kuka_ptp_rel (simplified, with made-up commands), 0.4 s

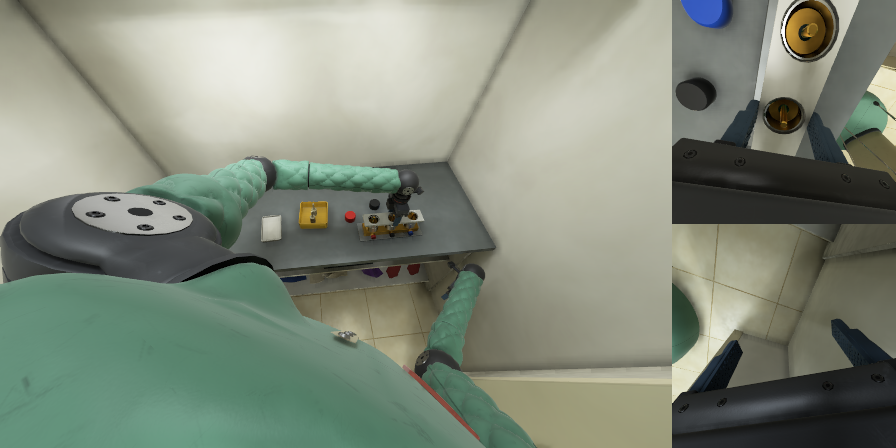R joints 17 -8 14 57 -12 -72 -80, 732 -233 577, 0 0 -100, 95 -30 0, 110. L joints 48 37 -72 96 56 -84 7, 727 154 899, 0 0 -100, -75 -67 0, 59. Torso joints 930. Base. Head 34 55. Camera 124 43 1678, 46 31 -83, 56 -83 0

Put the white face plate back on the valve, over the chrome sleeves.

R: PTP_REL {A1 -0.04, A2 -0.02, A3 0.00, A4 0.14, A5 0.00, A6 -0.10, A7 -0.02}
L: PTP_REL {A1 -0.21, A2 -0.38, A3 -1.01, A4 -1.28, A5 -0.37, A6 1.46, A7 -0.17}
L: GRIP(49.0)
